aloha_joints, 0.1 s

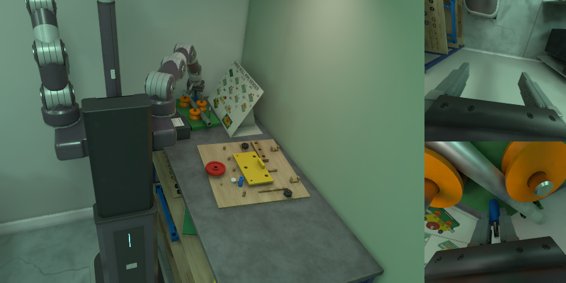R joints 32 86 -11 60 0 21 -1, 588 -521 67, 33 -21 -92, 52 85 0, 19. L joints 4 2 16 109 0 53 -4, 387 208 366, 0 0 -100, 0 100 0, 94. Torso joints 902. Base. Camera -1200 84 1082, 75 -31 -58, -33 -94 8
[0.062, 0.037, 0.275, 1.898, 0.000, 0.932, -0.062, 1.00, 0.563, 1.504, -0.192, 1.053, 0.008, 0.372, -0.019, 0.20, 0.902, 0.000, 0.000, 0.000]

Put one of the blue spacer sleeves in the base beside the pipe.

[0.062, 0.038, 0.275, 1.897, 0.000, 0.933, -0.062, 1.00, 0.563, 1.504, -0.191, 1.054, 0.018, 0.372, -0.036, 0.33, 0.902, 0.000, 0.000, 0.000]
